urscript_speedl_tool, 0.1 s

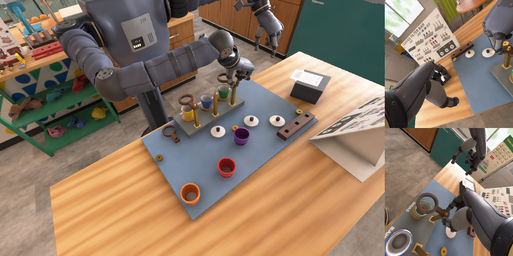R 123 437 559, -2 100 3, 80 0 59, 9, tips 16 29 124, 16 61 125, 7 45 63, -10 43 56, -22 42 51. L 257 394 695, 0 100 0, -62 0 79, 41, tips 15 -8 124, 15 -85 126, 7 -44 74, -10 -41 66, -21 -39 59. Base. Camera 589, -8 78 62, 99 10 0

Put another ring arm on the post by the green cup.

speedl(in_tool([0.000, 0.000, 0.000, 0.00, 0.00, 0.00]), a=5) # right
rq_move(236) # right
set_thumb([0.000, -0.050, 0.010]) # right
set_index([0.000, 0.051, 0.011]) # right
set_middle([0.000, 0.000, 0.000]) # right
set_ring([0.000, 0.000, 0.000]) # right
set_little([0.000, 0.000, 0.000]) # right
speedl(in_tool([0.000, 0.000, 0.000, 0.00, 0.00, 0.00]), a=5) # left
rq_move(146) # left
set_thumb([0.000, 0.000, 0.000]) # left
set_index([0.000, 0.000, 0.000]) # left
set_middle([0.000, 0.000, 0.000]) # left
set_ring([0.000, 0.000, 0.000]) # left
set_little([0.000, 0.000, 0.000]) # left
set_base([0.000, 0.000, 0.00])
